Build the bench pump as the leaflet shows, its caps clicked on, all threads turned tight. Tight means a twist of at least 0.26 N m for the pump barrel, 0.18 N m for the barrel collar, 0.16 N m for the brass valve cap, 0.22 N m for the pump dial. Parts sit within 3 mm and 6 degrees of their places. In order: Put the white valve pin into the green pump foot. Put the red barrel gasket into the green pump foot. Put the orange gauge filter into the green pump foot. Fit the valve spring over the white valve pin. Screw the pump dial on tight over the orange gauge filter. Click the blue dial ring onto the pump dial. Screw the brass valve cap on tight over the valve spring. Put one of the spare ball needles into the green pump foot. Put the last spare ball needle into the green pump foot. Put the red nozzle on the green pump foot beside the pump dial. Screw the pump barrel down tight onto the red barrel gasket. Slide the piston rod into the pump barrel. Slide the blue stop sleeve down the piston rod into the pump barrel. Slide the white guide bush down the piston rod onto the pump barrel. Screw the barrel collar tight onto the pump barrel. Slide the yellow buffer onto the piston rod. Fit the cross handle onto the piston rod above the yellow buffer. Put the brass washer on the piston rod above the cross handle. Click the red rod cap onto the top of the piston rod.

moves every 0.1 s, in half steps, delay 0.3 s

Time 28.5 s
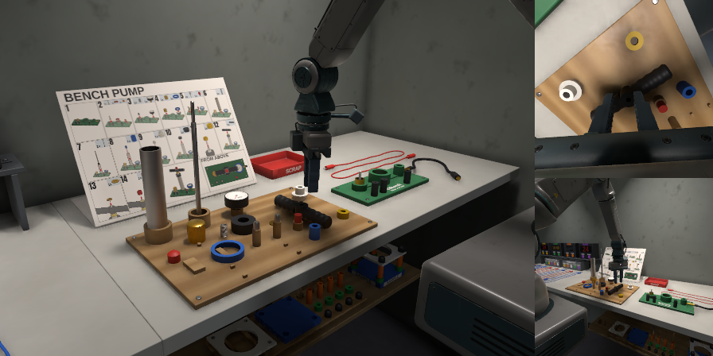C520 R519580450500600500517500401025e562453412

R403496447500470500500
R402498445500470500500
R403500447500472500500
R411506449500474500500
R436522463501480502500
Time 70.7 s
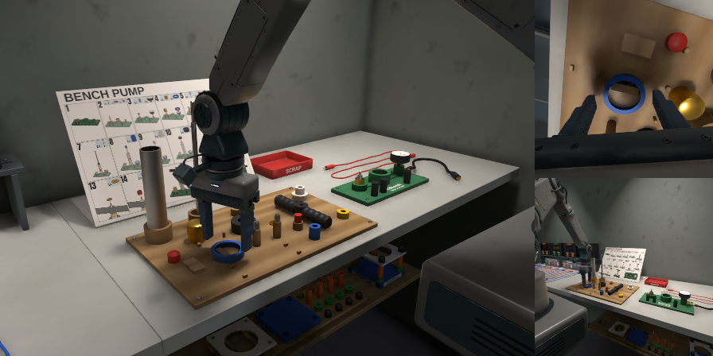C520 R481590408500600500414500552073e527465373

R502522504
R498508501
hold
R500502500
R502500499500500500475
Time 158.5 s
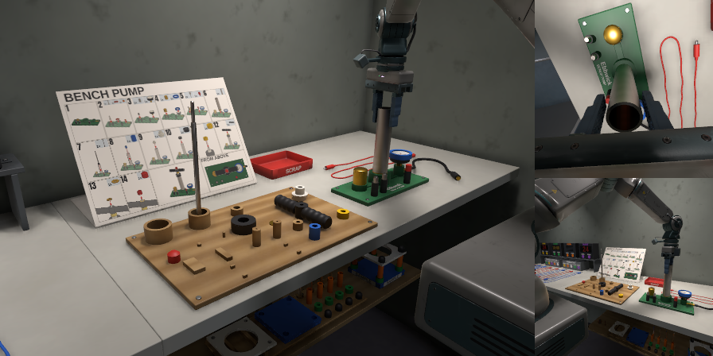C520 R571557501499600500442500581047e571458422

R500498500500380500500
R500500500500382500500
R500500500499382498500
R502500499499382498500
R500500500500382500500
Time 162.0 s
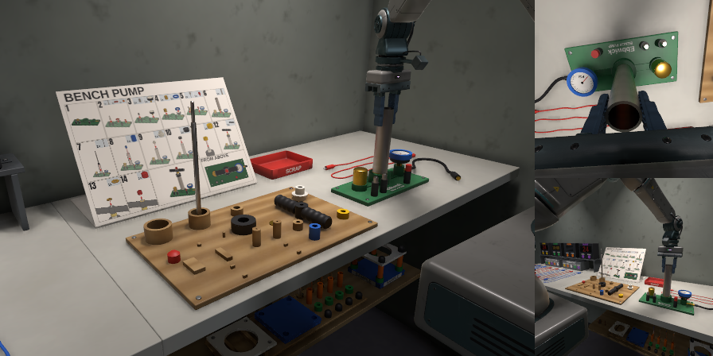C520 R572557501500600500414499450037e583456424

R501498497502618499500
R499498498502618499500
R499498498500620500500
R499498498500620500500
R499498498500618500500
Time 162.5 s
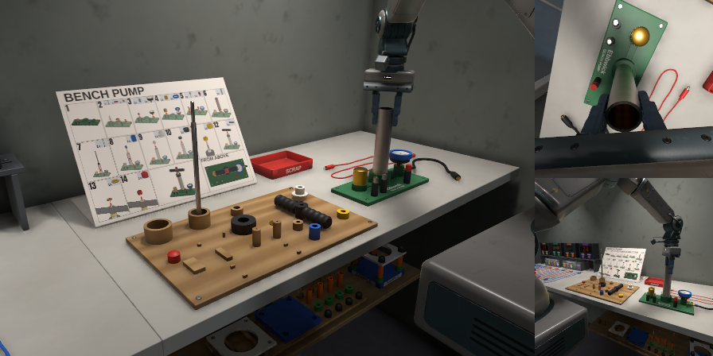C520 R572557501499600500413499549037e575457423

R499498498500618500500
R499498498499618498500
R499498498499618498500
R499498498499618498500e460524496
R500498500499610498500
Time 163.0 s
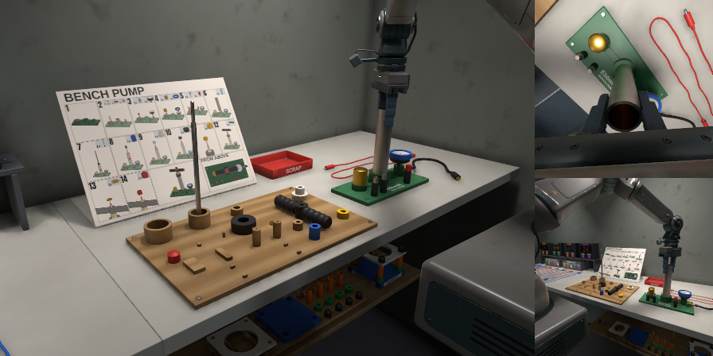C520 R572557501499600500500500600037e566461421

R500498500499572498500
R500496500499530498500
hold
hold
R500496500500498500510
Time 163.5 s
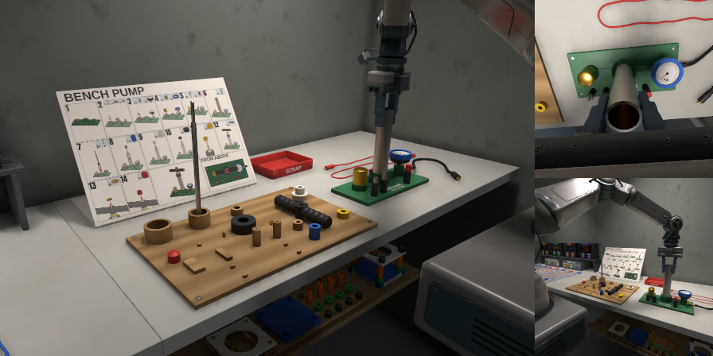C520 R571557501499600500577501563037e558465420

hold
hold
hold
R500502500499492498500
R500502500499454498500
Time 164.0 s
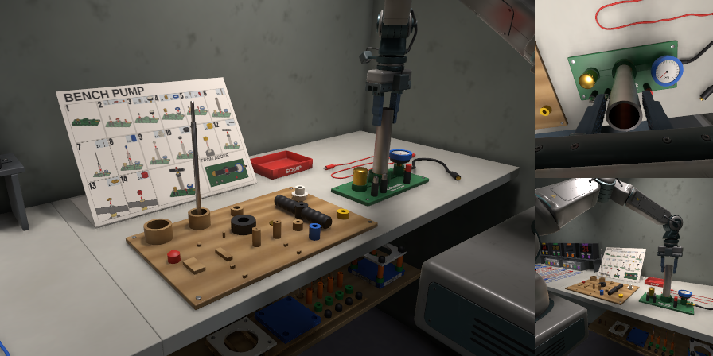C520 R571557501499600501581501559047e558465420

R500502500500412500500
R502500499500388500500
R502498499500382500500
R499500498500380500500
R500500500500380500500
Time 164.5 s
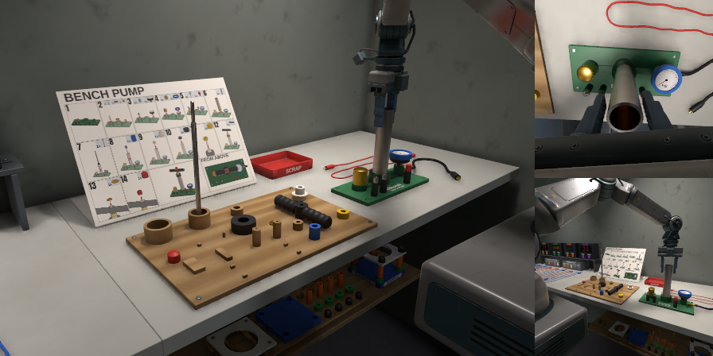C520 R571557501500600500559500580047e560464421

R500500500500382500500
R500498500500382500500
R500500500500382500500
R500500500500382500500
R500500500499382498500e528494506
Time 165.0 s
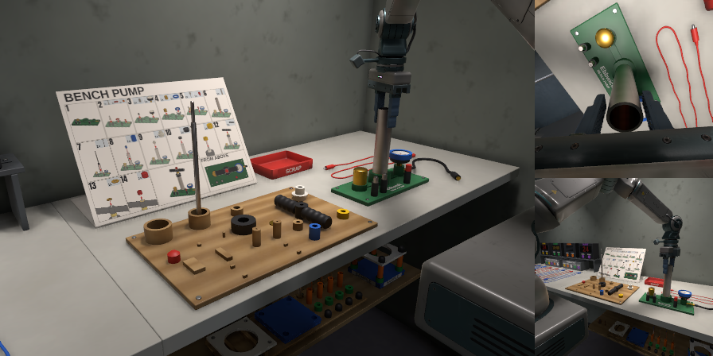C520 R571557501500600500460500592047e569459422

R500500500499382498500
R500500500500382500500
R502500499498382501500
R502500499498382501500
R500500500500382500500
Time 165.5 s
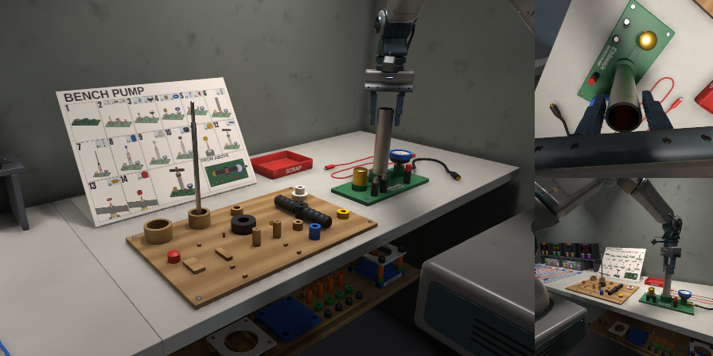C520 R571557501500600500401500511047e578457423

R500500500500382500500
R500500500500382500500
R500500500500382500500
R500500500500382500500
R500500500500380500500
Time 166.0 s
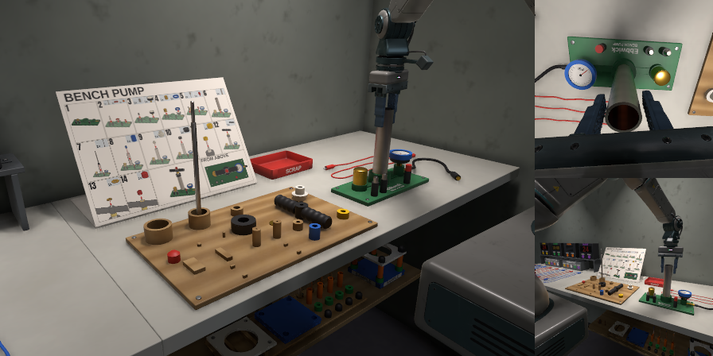C520 R572557501499600500440499420047e587455425

R500500500500388500500
R500500500500428500500
R500500500500472500500
R500500500
hold
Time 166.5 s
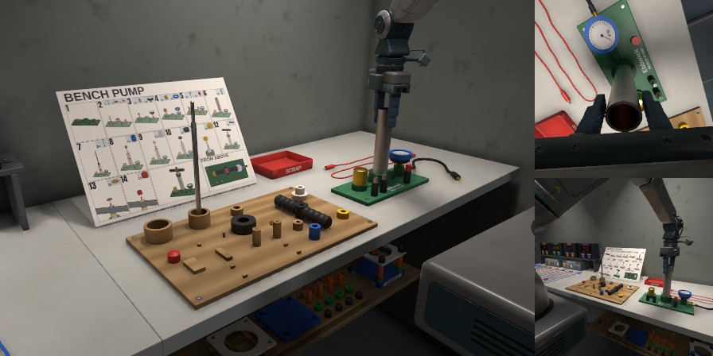C520 R572557501499600500539500408047e596456427

R502500499500500500479
hold
hold
hold
R499500498500508500500
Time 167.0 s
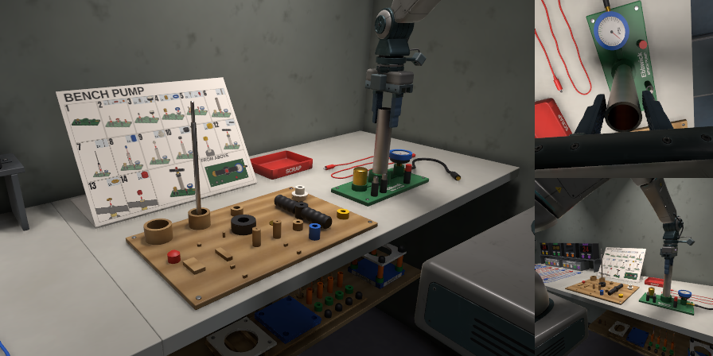C520 R572557501499600500550500414037e597456427

R499500498500548500500
R499500498500590500500
R499500498500614500500
R500500500500618500500
R500500500500618500500e460498492
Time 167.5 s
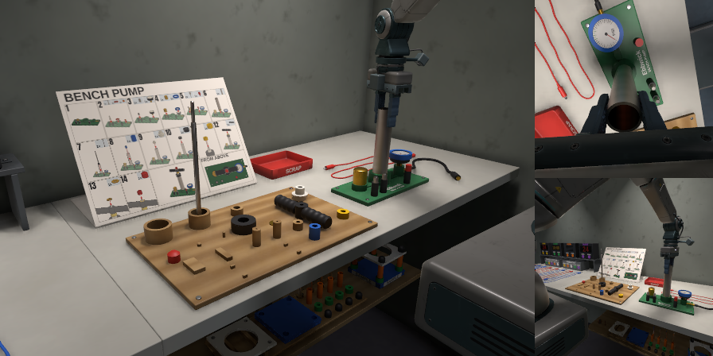C520 R572557501499600500531500405037e596456427

R500500500500618500500
R500498500500618500500
R500498500500620500500
R500498500500620500500
R500498500500618500500
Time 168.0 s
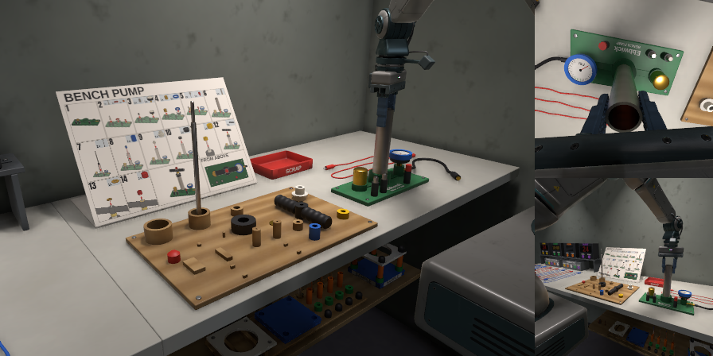C520 R572557501499600500434499425037e586456425

R500498500500618500500
R500498500500618500500
R500498500500618500500
R500498500500618500500
R500498500500620500500
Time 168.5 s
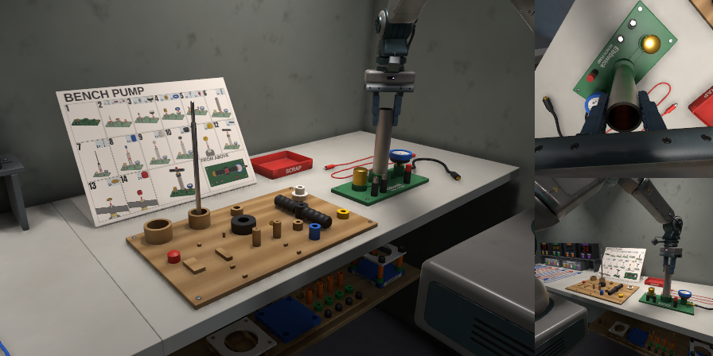C520 R572557501499600500400499510037e578457423

R500498500500620500500
R500498500499618498500
R500498500499618498500
R502498499499618498500
R501498497499618498500
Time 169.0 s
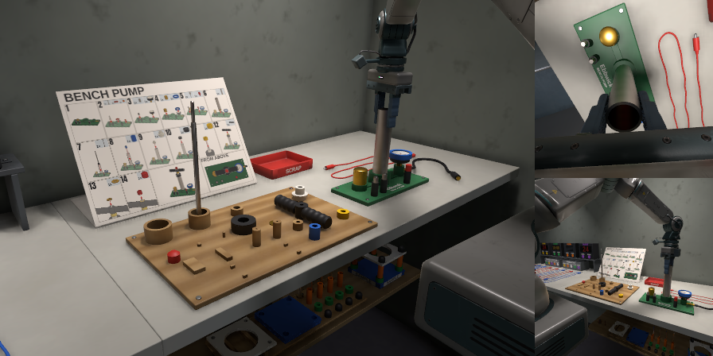C520 R571557501499600500469500595037e569459422

R501498497499618498500e460524496
R499498498499612498500
R499496498499572498500
R499496498499528498500
hold
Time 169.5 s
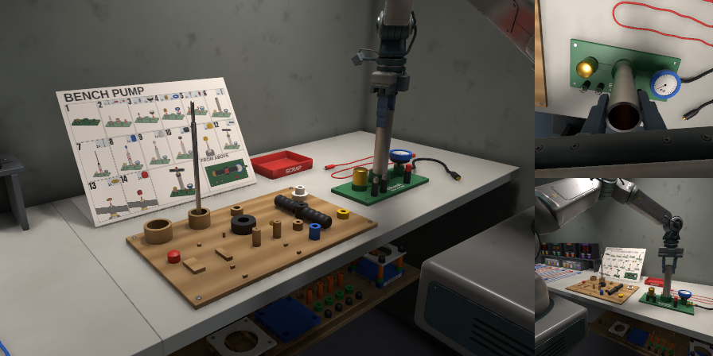C520 R571557501499600500558500581037e561463421

hold
R501496497499500498510
hold
hold
R500502500
R501502502500492500500
